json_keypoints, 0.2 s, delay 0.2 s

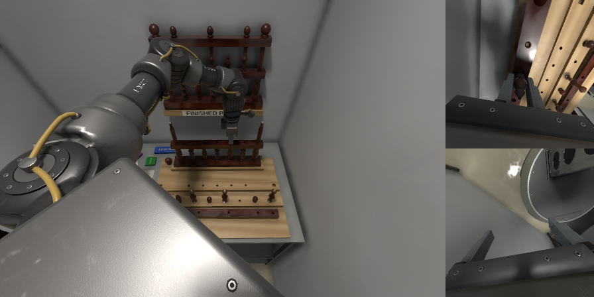R 9 -299 621, 1 2 -100, 1 100 2, 110. L 580 382 994, 0 0 -100, -77 -64 0, 25. Base. Head 39 50. Camera 107 47 1610, 50 41 -76, 63 -78 0
{"right": {"points": [7.6, -301.6, 741.5, 8.1, -364.1, 620.2, 9.4, -234.1, 622.8]}, "left": {"points": [579.8, 381.8, 1114.1, 563.0, 367.5, 994.1, 597.5, 396.0, 994.2]}, "base": [0.0, 0.0, 0.000], "head": [0.682, 0.871]}

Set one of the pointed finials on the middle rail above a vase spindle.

{"right": {"points": [8.6, -300.8, 741.9, 8.9, -363.5, 620.7, 10.2, -233.5, 623.1]}, "left": {"points": [579.1, 382.1, 1110.5, 571.5, 375.8, 990.5, 586.9, 388.5, 990.5]}, "head": [0.681, 0.871]}
